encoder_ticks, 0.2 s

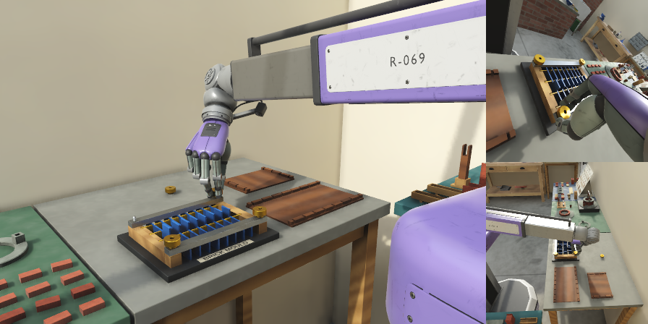R joints -1 83 224 27 -108 -130, 660 81 56, 0 0 -100, -70 72 0, 21, tips 15 29 122, 24 64 123, 6 65 123, -8 31 78, -18 32 70. Torso joints 697. Base. Camera -57 437 337, 83 -49 -27, -51 -86 -1
2038,2993,224,2359,815,565,21,15,29,122,24,64,123,6,65,123,-8,31,78,-18,32,70,697,0,0,2048

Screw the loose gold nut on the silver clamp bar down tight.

2039,2992,224,2363,815,563,4,16,40,119,23,58,122,6,60,121,-8,30,74,-17,31,66,697,0,0,2048
